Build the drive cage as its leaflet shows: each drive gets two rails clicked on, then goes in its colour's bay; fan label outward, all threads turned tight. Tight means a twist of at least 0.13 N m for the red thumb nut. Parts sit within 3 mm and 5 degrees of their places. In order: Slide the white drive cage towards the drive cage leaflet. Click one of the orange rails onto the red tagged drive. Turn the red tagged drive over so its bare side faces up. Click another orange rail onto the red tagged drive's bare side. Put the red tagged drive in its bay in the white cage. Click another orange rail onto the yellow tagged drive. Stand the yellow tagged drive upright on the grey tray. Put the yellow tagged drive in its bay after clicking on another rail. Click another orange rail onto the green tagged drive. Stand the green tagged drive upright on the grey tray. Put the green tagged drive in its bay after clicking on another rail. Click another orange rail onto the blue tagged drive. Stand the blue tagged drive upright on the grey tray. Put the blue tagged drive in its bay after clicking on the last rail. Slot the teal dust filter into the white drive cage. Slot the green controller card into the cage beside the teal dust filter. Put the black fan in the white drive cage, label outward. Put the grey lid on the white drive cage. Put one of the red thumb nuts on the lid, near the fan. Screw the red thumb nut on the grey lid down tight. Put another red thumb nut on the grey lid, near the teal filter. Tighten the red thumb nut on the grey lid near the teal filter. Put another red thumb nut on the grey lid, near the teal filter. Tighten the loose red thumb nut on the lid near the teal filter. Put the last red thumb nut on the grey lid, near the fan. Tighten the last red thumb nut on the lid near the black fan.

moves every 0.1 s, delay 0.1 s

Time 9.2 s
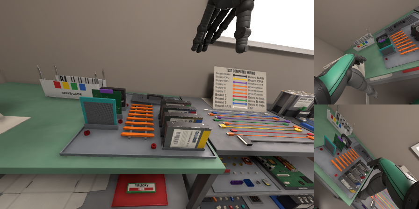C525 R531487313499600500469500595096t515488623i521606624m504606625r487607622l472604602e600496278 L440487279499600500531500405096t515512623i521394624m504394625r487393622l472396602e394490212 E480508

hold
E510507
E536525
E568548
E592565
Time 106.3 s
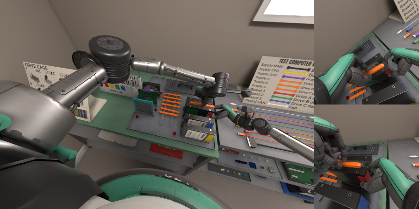C549 R576619339427564522529501596020t516527625i525562626m507562625r490543556l478541551e620559228 L561600340499600497474497404001t515464624i516442625m507455563r490457556l478459551e471530321 E517549

L496506495
L498505497501499500500
L499505499
L500504500500500500500
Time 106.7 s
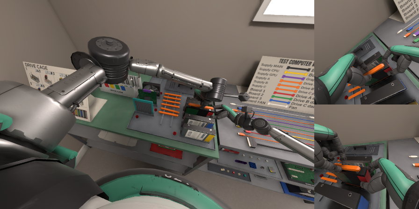C549 R576619339427564522529501596020t516527625i525562626m507562625r490543556l478541551e620559228 L560602339500600500474500403001t515464624i516442625m507455563r490457556l478459551e470531321 E517549

hold
hold
hold
Lt501492498i501508498
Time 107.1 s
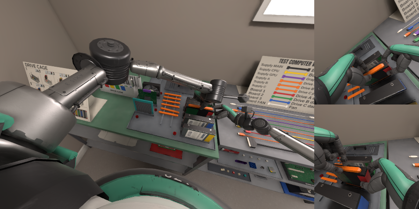C549 R576619339427564522529501596020t516527625i525562626m507562625r490543556l478541551e620559228 L560603339500600500474500403001t515464624i516442625m507455563r490457556l478459551e470532321 E517549

Lt500497499i500503499
L499500500500501500500t500501500i500499500
Lt500501500
L500499499500499500500t500502500i500498500
L500494498t500502500i500498500
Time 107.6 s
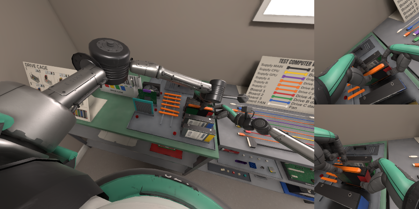C549 R576619339427564522529501596020t516527625i525562626m507562625r490543556l478541551e620559228 L560603339500600500474500404004t515466624i516441625m507455563r490457556l478459551e470532321 E517549

L499489498500500500500t500499500i500503500m499501512r500503510l501502509
L499491499t500499500i500505500
L500497500500501500500r500502509
L500499500i501506500m500500503r500500503
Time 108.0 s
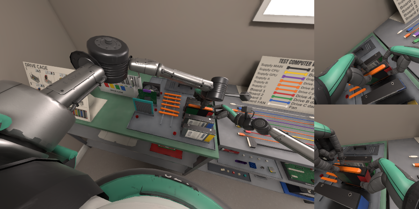C549 R576619339427564522529501596020t516527625i525562626m507562625r490543556l478541551e620559228 L560600338500600500474500403002t515466624i516442626m506457572r490460563l479461558e469530321 E517549

L500500500500499500500t500501500i501505500
Lt500498499i500503499
Lt500492498i501506497m500500498r500500499l500500499
L499503500t500495500i500501500m500500499r500500501
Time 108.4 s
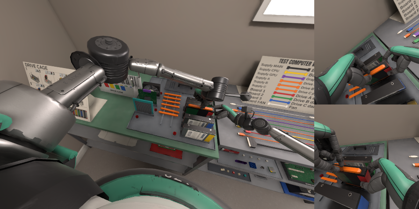C549 R576619339426564522529501596020t516527625i525562626m507562625r490543556l478541551e620559228 L560600338500600500475500403000t515466624i517448626m506456575r490460566l479461560e470531321 E517549

L499506500i500500501m501500500r500500501
L500508500t500498501m500500501r500500501
L500509499t500496500e501501500
L500512499t500494500
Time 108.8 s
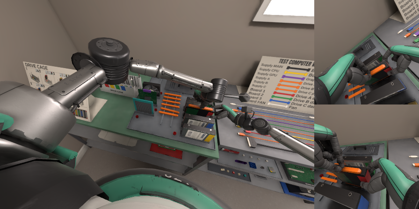C549 R576619339427564522529501596020t516527625i525562626m507562625r490543556l478541551e620559228 L560602338501600501475501403000t515463625i517452625m506456574r490460567l479461559e470531321 E517549

L500515500t500495499i500501500r500500499
L500517500t501489497i501504499m500500498r500500498l500500499
L500518500t501493498i500497501m500500497r500500497l500500498
Li499494502m500500499r500500499l500500499
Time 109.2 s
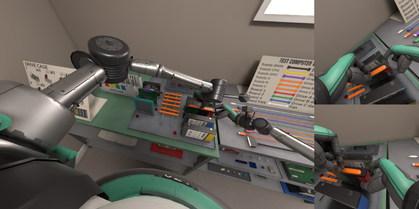C549 R576618339427564522529500596020t515526625i525561626m507562625r490543556l478541551e621558228 L560602339501600501475502403000t515466626i518456623m506456573r490460565l479461559e471531322 E517549

L501516500t500492498
L501506500t500494499i498490503l501500501
L501496501t500500499i497485503m500500501r500500501
L501485502t500505499i497480503m500500502r500500501l500500501
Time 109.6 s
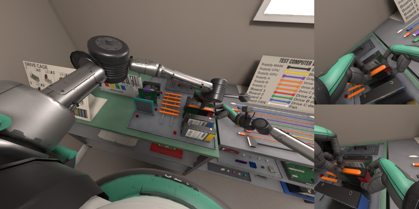C549 R576618339427564522529500596020t515526625i525561626m507562625r490543556l478541551e620558228 L560601338501600500475500403000t514464626i517452625m506456573r490460565l479461558e470531321 E517549

L500478501i498486500r500500501l500500501e499486500
Rt504529490m499490496 L499484499t500505499i499493499m500500501
L499494499i500499499
hold
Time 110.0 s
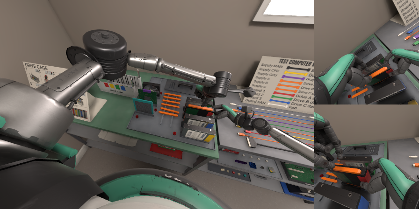C549 R576619339427564522529501596020t516526625i525561626m506562625r490543556l478541551e620559228 L560596338500600500475500403008t514469624i515437625m506456575r490460566l479461559e469527321 E517549

hold
hold
L500499500
hold
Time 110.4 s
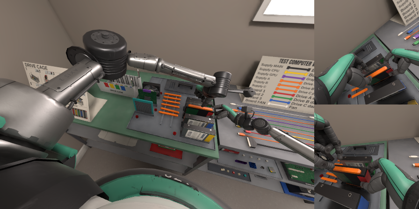C549 R576619339427564522529501596020t516526625i525561626m506562625r490543556l478541551e620559227 L560596338500600500475500403009t515470624i515437625m506456575r490460566l479461559e469527321 E517549

hold
L491497502
R500498500 L480494505
R497491501500499498500 L463490510
